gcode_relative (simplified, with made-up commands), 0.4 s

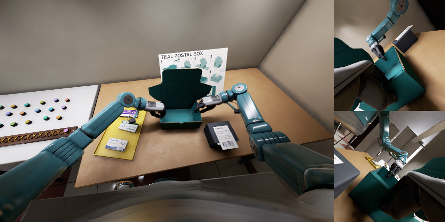R 472 -225 897, 3 45 -89, 0 89 45, 3, tips 17 38 123, 16 65 124, 6 47 62. L 466 -14 894, 6 -26 -96, -9 96 -26, 0, tips 13 -34 123, 17 -51 124, 7 -46 62. Base. Head -6 54. Camera 116 -6 1416, 59 -6 -81, -10 -99 0

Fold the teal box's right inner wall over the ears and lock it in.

T1 G91 G1 X0.0 Y-0.2 Z-0.5 A-1.8 B0.1 C-0.3 S0.0
T1 M100 (thumb) 0.4 5.9 -2.3
T1 M100 (index) 0.0 -4.0 -1.2
